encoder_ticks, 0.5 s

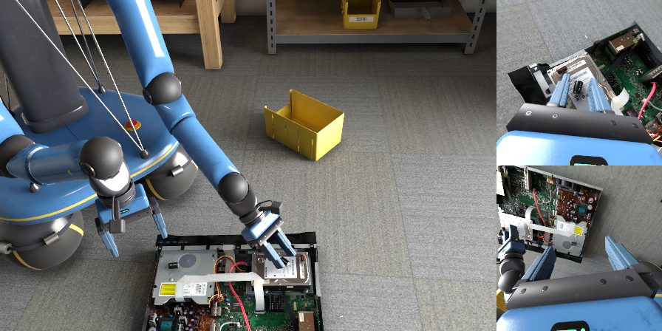R joints -22 14 103 0 -111 -142, 490 -48 297, 8 4 -100, -28 -96 -6, 94. L joints 1 10 56 -18 -23 -156, 606 255 82, 69 14 -71, 19 -98 -1, 36. Torso joints 90. Camera 1134 -207 1032, -61 43 -67, 62 78 -6
1797,2206,3216,2053,779,437,94,2063,2157,2691,1838,1790,271,36,90

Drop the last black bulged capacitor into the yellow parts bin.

1797,2206,3216,2053,780,437,94,2064,2170,2657,1821,1809,288,0,90
